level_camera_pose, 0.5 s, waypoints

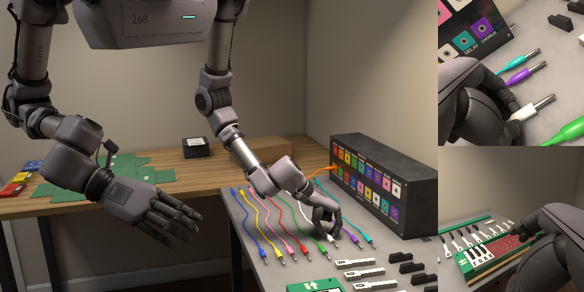R -104 344 676, 58 75 33, 68 -21 -71, 96, tips 15 -12 123, 26 105 124, 5 106 125, -16 106 122, -40 102 103. L 271 583 994, 3 100 -8, -98 2 -18, 6, tips 15 -40 122, 22 -62 125, 5 -59 124, -11 -40 59, -27 -38 53. Base. Camera 596, -2 29 96, 100 6 0
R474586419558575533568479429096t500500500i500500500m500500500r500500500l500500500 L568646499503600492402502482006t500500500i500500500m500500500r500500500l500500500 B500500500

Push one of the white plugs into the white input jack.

L569638493503600492402502482000t504471486i498519494m500516493r500498497l500499498
